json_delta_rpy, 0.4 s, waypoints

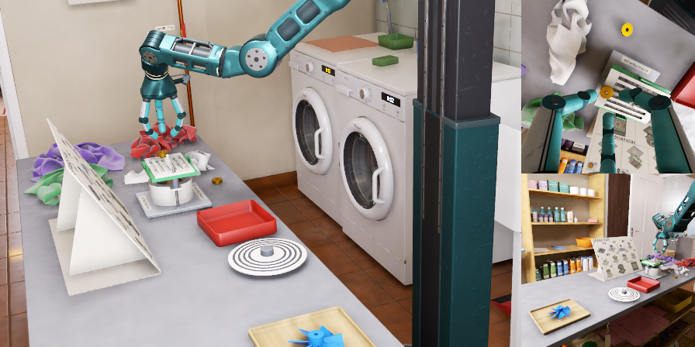R 547 -305 997, 0 0 -100, -3 100 0, 39, tips 0 -28 152, 24 14 152, -24 14 152. Base. Camera 624 1483 1514, -17 -92 -35, -98 20 -7

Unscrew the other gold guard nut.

{"arm": {"position": {"x": 8.3, "y": 1.3, "z": -20.1}, "rotation": {"roll": 0.0, "pitch": 0.0, "yaw": -1.9}, "thumb": {"thumb_x": 0.0, "thumb_y": -0.1, "thumb_z": 0.0}, "index": {"index_x": 0.1, "index_y": 0.2, "index_z": 0.0}, "middle": {"middle_x": 0.0, "middle_y": 0.1, "middle_z": 0.0}}}
